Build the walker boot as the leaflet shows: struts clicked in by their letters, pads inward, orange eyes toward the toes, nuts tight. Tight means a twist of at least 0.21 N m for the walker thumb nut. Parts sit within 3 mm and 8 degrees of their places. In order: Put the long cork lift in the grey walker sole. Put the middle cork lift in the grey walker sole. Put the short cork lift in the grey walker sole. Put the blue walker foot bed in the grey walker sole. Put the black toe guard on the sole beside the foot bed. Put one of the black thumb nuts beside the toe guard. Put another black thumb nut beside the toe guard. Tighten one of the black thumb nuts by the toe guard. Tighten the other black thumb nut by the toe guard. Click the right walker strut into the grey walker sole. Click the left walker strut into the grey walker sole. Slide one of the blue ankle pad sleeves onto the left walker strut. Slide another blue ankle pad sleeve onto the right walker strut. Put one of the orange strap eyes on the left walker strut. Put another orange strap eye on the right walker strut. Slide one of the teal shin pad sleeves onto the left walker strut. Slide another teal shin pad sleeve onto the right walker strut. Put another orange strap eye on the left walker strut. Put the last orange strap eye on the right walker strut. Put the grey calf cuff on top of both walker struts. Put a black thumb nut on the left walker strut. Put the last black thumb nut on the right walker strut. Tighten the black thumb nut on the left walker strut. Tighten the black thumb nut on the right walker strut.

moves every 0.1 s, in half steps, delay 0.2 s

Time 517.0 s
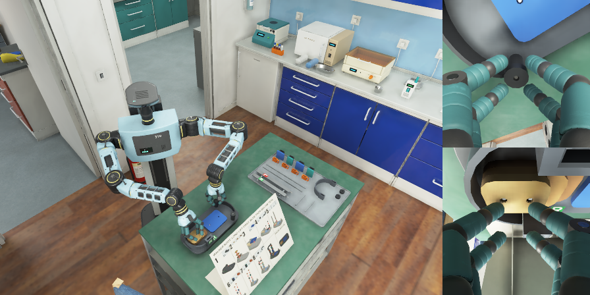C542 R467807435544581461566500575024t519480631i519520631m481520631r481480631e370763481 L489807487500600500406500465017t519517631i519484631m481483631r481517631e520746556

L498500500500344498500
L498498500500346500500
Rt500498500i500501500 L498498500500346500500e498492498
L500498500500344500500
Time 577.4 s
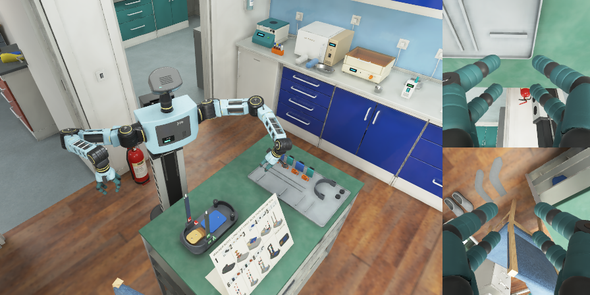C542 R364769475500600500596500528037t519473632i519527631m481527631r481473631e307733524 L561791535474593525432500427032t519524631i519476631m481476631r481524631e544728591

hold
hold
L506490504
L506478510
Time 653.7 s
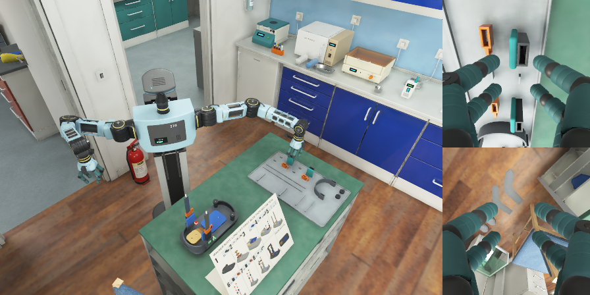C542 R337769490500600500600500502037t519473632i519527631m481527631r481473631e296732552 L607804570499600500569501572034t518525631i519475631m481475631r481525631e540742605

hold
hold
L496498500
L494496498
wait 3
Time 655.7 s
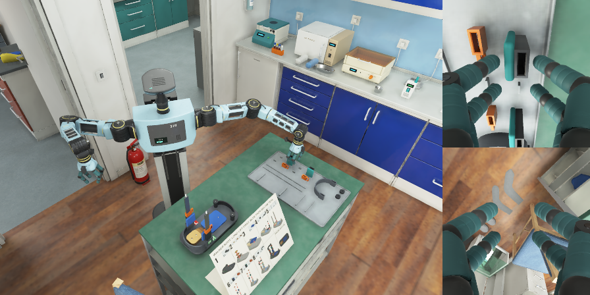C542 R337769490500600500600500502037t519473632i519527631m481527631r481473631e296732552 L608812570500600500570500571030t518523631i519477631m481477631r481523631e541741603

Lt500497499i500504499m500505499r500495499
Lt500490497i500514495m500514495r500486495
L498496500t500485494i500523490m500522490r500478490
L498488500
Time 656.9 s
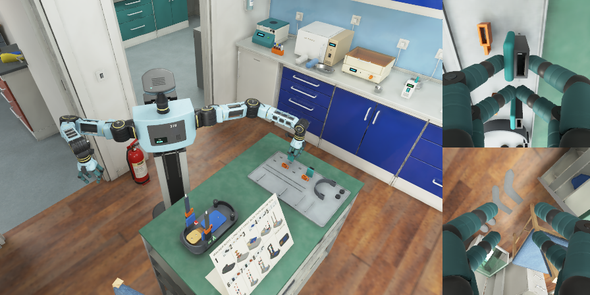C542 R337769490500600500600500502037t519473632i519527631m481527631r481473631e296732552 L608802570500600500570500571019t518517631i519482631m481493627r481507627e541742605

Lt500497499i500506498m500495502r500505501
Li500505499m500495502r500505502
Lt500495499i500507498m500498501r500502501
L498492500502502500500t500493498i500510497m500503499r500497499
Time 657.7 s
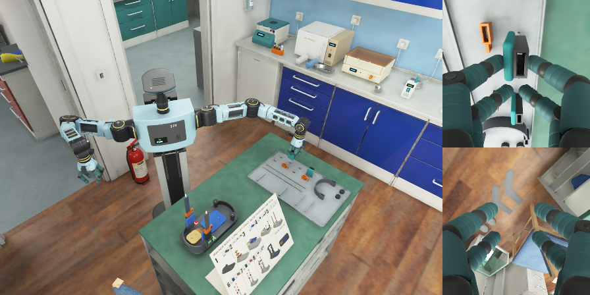C542 R337769490500600500600500502037t519473632i519527631m481527631r481473631e296732552 L608800570500600500571500570020t518517631i519482631m481490629r481510629e541741605

L424440446500566500500t500496499m500497501r500502501
L411446434500580500500i500506498m500497501r500503501e489508522
L403452429500586502500t500497499i500505499m500496501r500504501e491508516
L401454427500590502500m500496501r500504501e496504508
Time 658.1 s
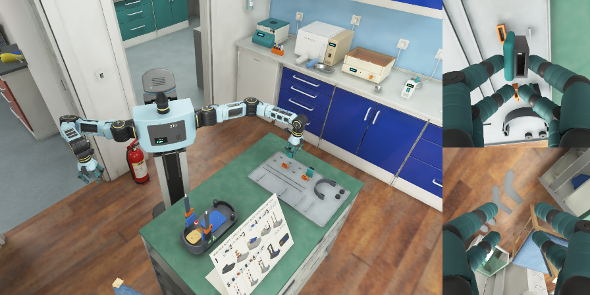C542 R337769490500600500600500502037t519473632i519527631m481527631r481473631e296732552 L600790563500600500587500549020t518518631i519482631m481490629r481510629e538742609

L399456425500590502500t500498499i500504499e500498500
L399456425500590502500e504496492
L397456425502590502500t500497499i500507498m500501500r500499500e509498482
L397458425502592504500t500495499i500509497m500503499r500497499
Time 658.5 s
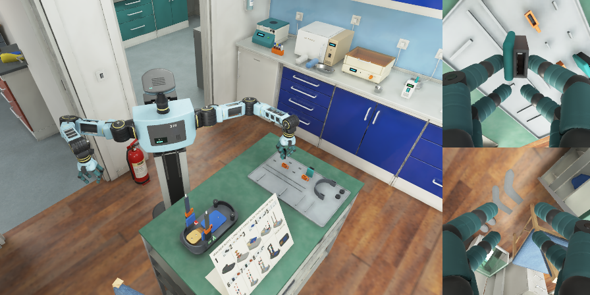C542 R337769490500600500600500502037t519473632i519527631m481527631r481473631e296732552 L584783551501600501600499501021t518518631i519481632m481486630r481513630e538742610

L399458425502592504500t500494498i500511496m500505498r500495498
L399458425500590504500
L399458425500590502500i500509497m500502499r500498499
L399458425500590502500i500508497
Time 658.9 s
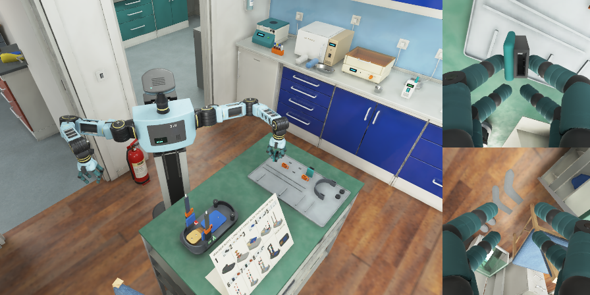C542 R337769490500600500600500502037t519473632i519527631m481527631r481473631e296732552 L570777540501600502591500458020t518518631i519482631m481488629r481512629e540741607

L399456425500592502500t500495499r500501501
L399456427500592502500
L399456427500590502500
L397458427500590502500
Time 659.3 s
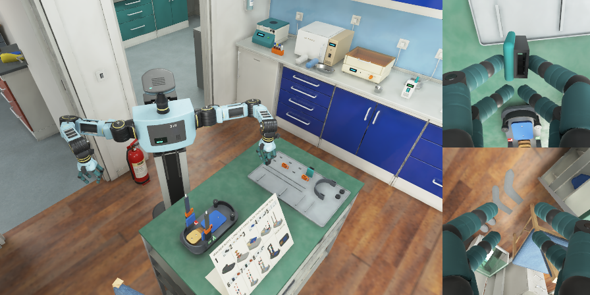C542 R337769490500600500600500502037t519473632i519527631m481527631r481473631e296732552 L552769526502600502554500416020t518518631i519482631m481490629r481510629e544737596

L397458425500590502500i500507498m500499501
L397458425500592502500t500496499m500498501r500501500
L399458427500590502500i500506498r500502500e498458404
L399456427500590502500i500505499m500498501
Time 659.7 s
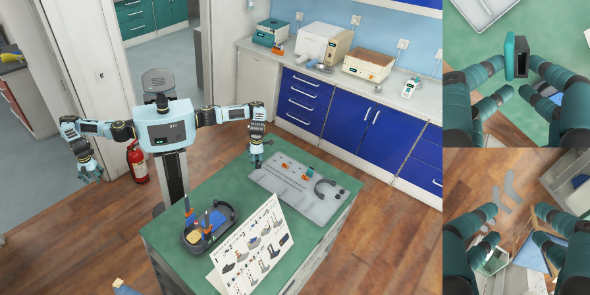C542 R337769490500600500600500502037t519473632i519527631m481527631r481473631e296732552 L538763516502600501512501401020t518518631i519482631m481490629r481511629e546734586

L399456427500590502500m500498501r500502501
L399456427500590502500
L399456427500590502500m500499500
L399458427500590502500t500497499m500499500
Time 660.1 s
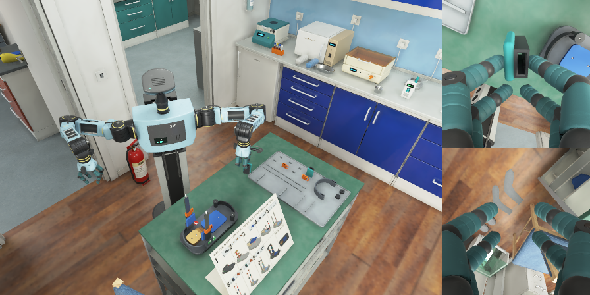C542 R337769490500600500600500502037t519473632i519527631m481527631r481473631e296732552 L522756503502600501462502407020t518518631i519481631m481488630r481512629e545727571

L399458427500592502500m500499500r500501500e452454404
L399458427498592502500t500498499i500505498m500498500e444444411
L399456427498590502500i500505499e436436421
L399456429498590502500t500497499m500499500e428442421
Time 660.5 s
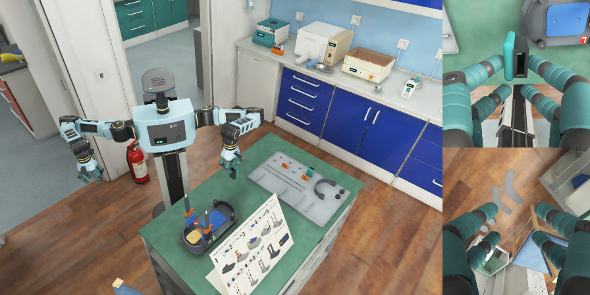C542 R337769490500600500600500502037t519473632i519527631m481527631r481473631e296732552 L506749491502600501422502438020t518518631i519481631m481487630r481513630e539721553

L399456429498590502500t500495499i500508498m500503499r500497499e419446424
L401456427498590502500t500493498i500511496m500506498r500495498e413452428
L401458427498590502500r500494498e405462428
L401458427498590502500t500494498i500510497m500503499r500497499e397470429
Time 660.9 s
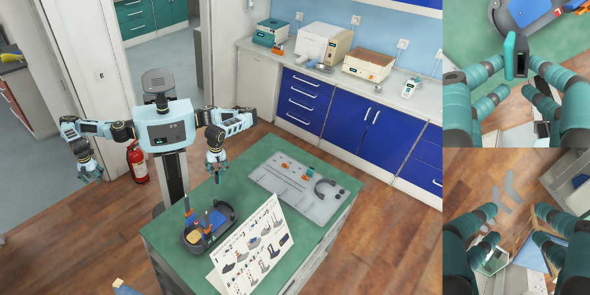C542 R337769490500600500600500502037t519473632i519527631m481527631r481473631e296733552 L488741477501600500400501491020t518518631i519482632m481486630r481513630e525709537

L401460429498590502500t500495498i500508497m500500501r500499500e387470437
L407470432496584502500t500496499i500507498m500498501r500502501e388476445
L417488438496576502500i500506498m500497501r500503501
L436506453496560500500t500497499r500503501
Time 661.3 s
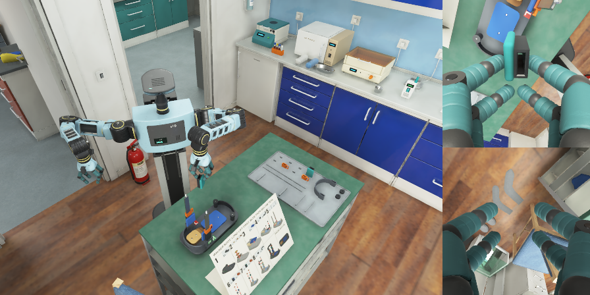C542 R337769490500600500600500502037t519473632i519527631m481527631r481473631e296732552 L474735466501600500406500534019t518518631i519482631m481490629r481509629e512705528

L459522472496538500500i500505499m500497501r500503501
L481526487498520500500
Lt500496499i500506498m500499500r500501500
Lt500495499i500508497m500502499r500499499
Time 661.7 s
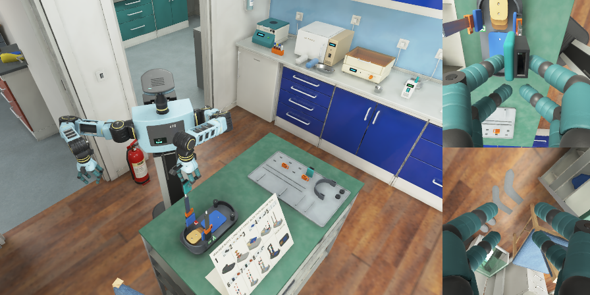C542 R337769490500600500600500502037t519473632i519527631m481527631r481473631e296732552 L461736457500600499426501567020t518518631i519482631m481487630r481512630e498705521

Lr500498499
L500498502498500502500i500508497
hold
hold
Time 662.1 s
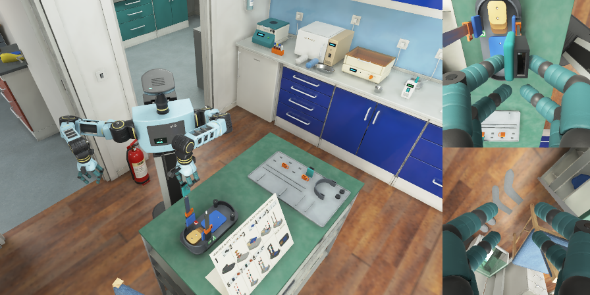C542 R337769490500600500600500502037t519473632i519527631m481527631r481473631e296732552 L461737457500600499427501569020t518518631i519482631m481488629r481512629e498705521

L506504504500498502500
L508510506502496504500i500507498
L506514506m500499500r500501500
L504516504i500506498
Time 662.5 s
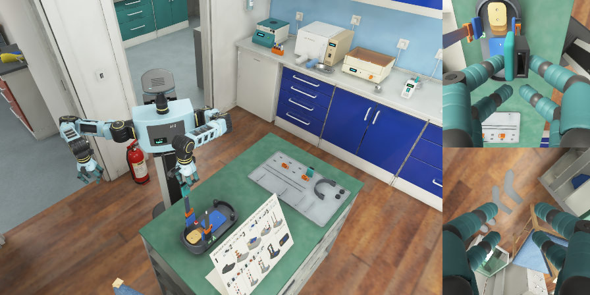C542 R337769490500600500600500502037t519473632i519527631m481527631r481473631e296732552 L461737456499600499427500568020t518518631i519482631m481489629r481511629e498705521

L502520504t500496499
L502524504
L502526504
L502528504t500495498i500508498m500501500r500499500
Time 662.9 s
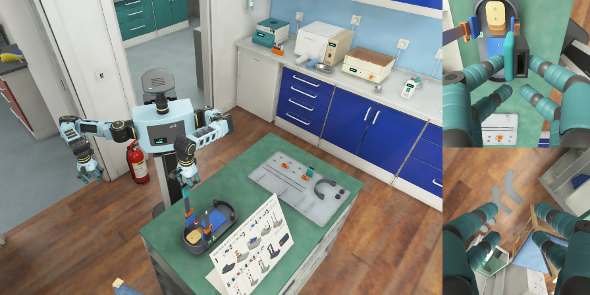C542 R337769490500600500600500502037t519473632i519527631m481527631r481473631e296732552 L461740457498600499426499567020t518518631i519482631m481488629r481512629e500707521

L504528504
L502528504
L502524502
L502520502i500509497m500501500r500499500
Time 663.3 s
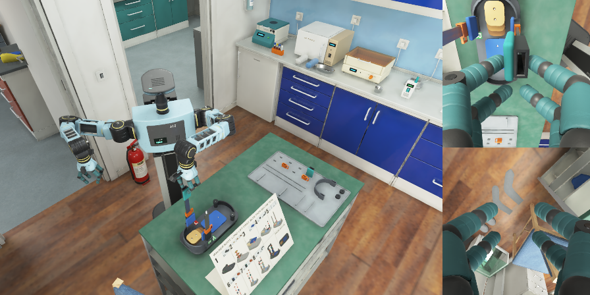C542 R337769490500600500600500502037t519473632i519527631m481527631r481473631e296732552 L461745457498600499426499567020t518517631i519481631m481488629r481512629e502708521

L502512504
L502506504
hold
hold
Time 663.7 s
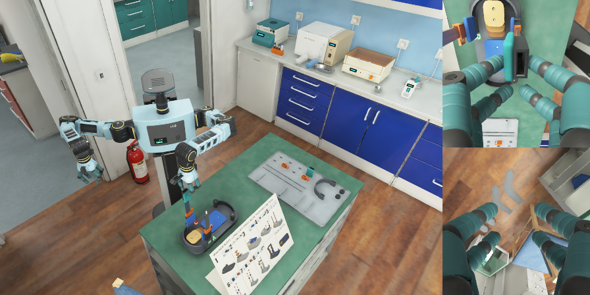C542 R337769490500600500600500502037t519473632i519527631m481527631r481473631e296732552 L461749457498600499426499567020t518518631i519482631m481489629r481511629e503710520

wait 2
L502500504
L504500506
hold
Li500508498m500499500r500501500
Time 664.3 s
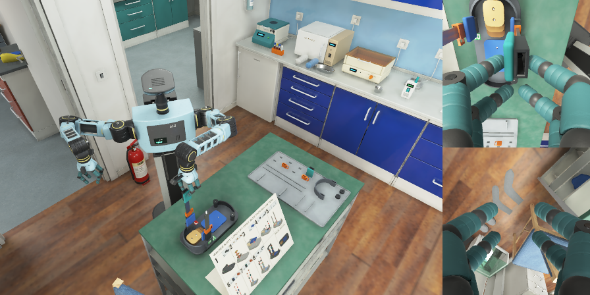C542 R337769490500600500600500502037t519473632i519527631m481527631r481473631e296732552 L461749457498600499426499567020t518518631i519482631m481489629r481510629e503710520

hold
Lt500496499
hold
Lt500495499i500509497m500501500r500499500
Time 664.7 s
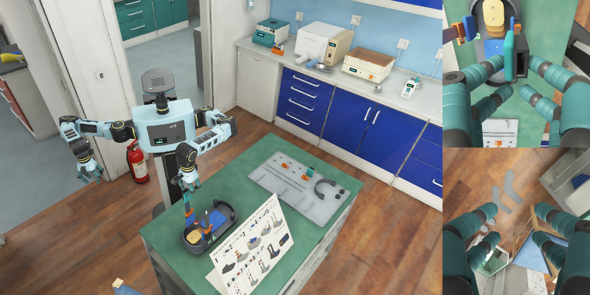C542 R337769490500600500600500502037t519473632i519527631m481527631r481473631e296732552 L462749457498600499426499567020t518518631i519482631m481489629r481511629e504710521

L502508504
L502520504
L502544502
L502564502t500496499i500507498m500499501r500501501
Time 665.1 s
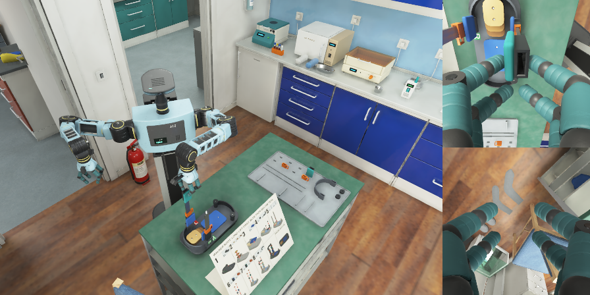C542 R337769490500600500600500502037t519473632i519527631m481527631r481473631e296732552 L462750457498600499426499567020t518518631i519482631m481489629r481510629e504711521

L502582502i500506498m500498501r500502501
L502590504t500497499i500505499m500497501r500503501
L502584504i500504499m500497501r500503501
L502570504m500497501r500503501
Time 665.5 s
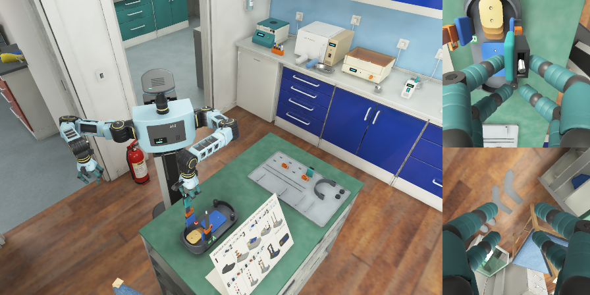C542 R337769490500600500600500502037t519473632i519527631m481527631r481473631e296732552 L462762457498600500426499567020t518518631i519482631m481488630r481512630e507716520

L502552504i500504499
L502536504t500498499i500503499m500499500r500501500
L502522504t500499500i500501500m500501500r500499500
Lt500501500i500499500m500500499r500500499
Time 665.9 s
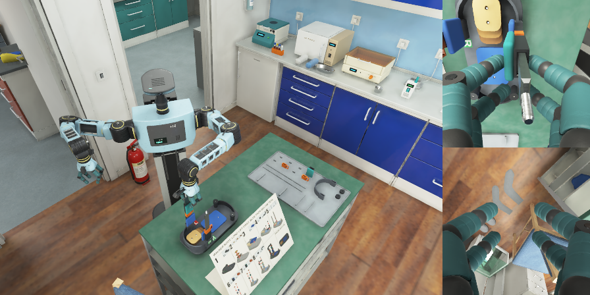C542 R337769490500600500600500502037t519473632i519527631m481527631r481473631e296732552 L462772457498600499426499567021t518518631i519481631m481486631r481514631e509720519

Lt500503500i500497500m500498500r500502500
Lt500506500i500495500m500495500r500505500
Lt500512500i500488500m500486501r500514501
Lt500509500i500492500
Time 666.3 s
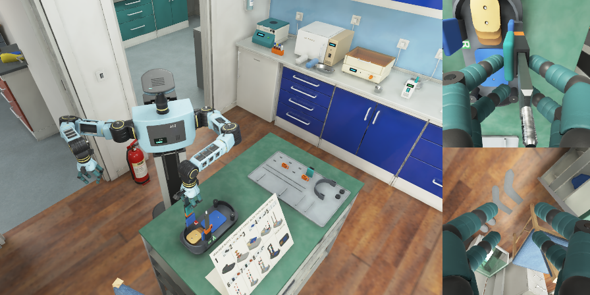C542 R337769490500600500600500502037t519473632i519527631m481527631r481473631e296732552 L462774457498600499426499567026t519521631i519479632m481484630r481515630e509721519

Lr500510500
Lm500495500r500506500
Lm500497500r500503500
hold
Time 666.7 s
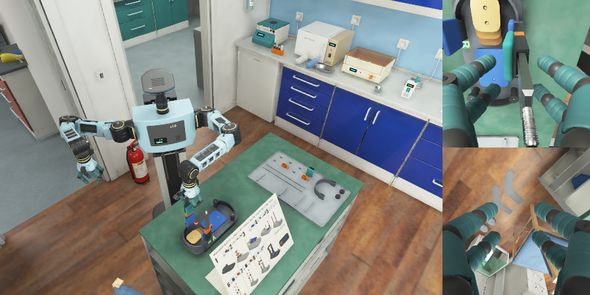C542 R337769490500600500600500502037t519473632i519527631m481527631r481473631e296732552 L462774457498600499426499567042t519530631i519471632m481473631r481527631e509721519

hold
L502486502
L502468502
L504438504500498500500t500499499e492470506
L512414511500492500500t500495499i500504499m500504500r500496500e493456512
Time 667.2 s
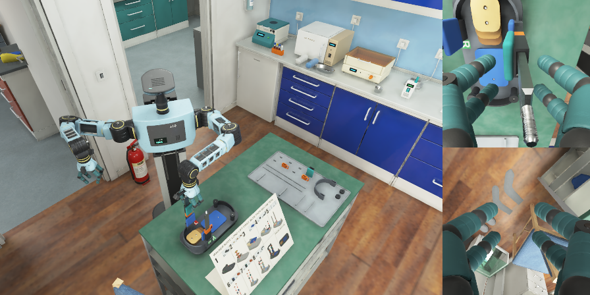C542 R337769490500600500600500502037t519473632i519527631m481527631r481473631e296732552 L462773457498600499426499567043t519530631i519471632m481471631r481529631e509720519

L537410524502470500500t500494499i500509498m500508499r500492499e515456525
L568422541504448500500t500497500i500504499m500504500r500497500
L592456554506428500500t500494499i500511498m500510498r500490498
L605486561508418500500t500500501i500499501m500499501r500501501
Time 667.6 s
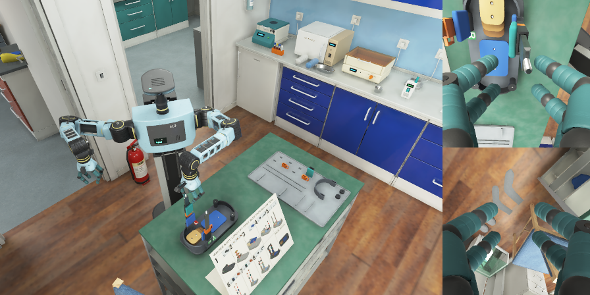C542 R337769490500600500600500502037t519473632i519527631m481527631r481473631e296732552 L466759460498600500418498557032t519525630i519476630m481476631r481524631e511713523

L611510563510412500500
L611522563510410500500m500496501r500504501
L609526565510410500500t500501500
L609528565510410500500e567514577
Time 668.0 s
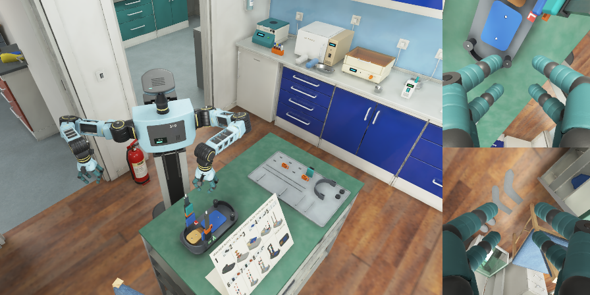C542 R337769490500600500600500502037t519473632i519527631m481527631r481473631e296732552 L481757468497600502402497519031t519524631i519477631m481477631r481523631e521713531

L611528565510412500500i500499500
L613530565508412500500
L613528565508410502500
L611530565508410502500
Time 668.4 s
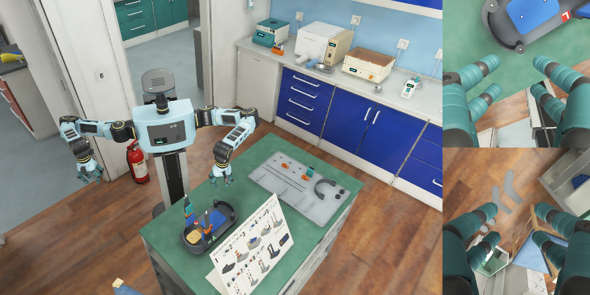C542 R337769490500600500600500502037t519473632i519527631m481527631r481473631e296733552 L499762478494600504405496470033t519525631i519475631m481475631r481525631e533715543

L611530565508410504500
L609530565508412504500
L611530565506412504500
L609528565504412504500
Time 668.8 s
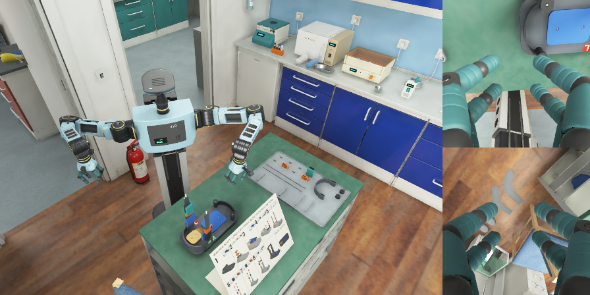C542 R337769490500600500600500502037t519473632i519527631m481527631r481473631e296733552 L517766489490599504432496427034t519525631i519475631m481475631r481525631e541720558

L609528565504412504500
L609528565504412506500
L609528565504410506500
L609528565502410506500
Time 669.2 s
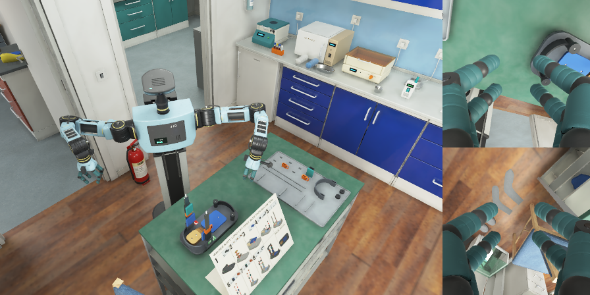C542 R337769490500600500600500502037t519473632i519527631m481527631r481473631e296733552 L537772500485599499481496402034t519525631i519475631m481475631r481525631e546729576

L609528565500412506500
L609528567500412506500
L609528567500412506500
L607528565498412504500
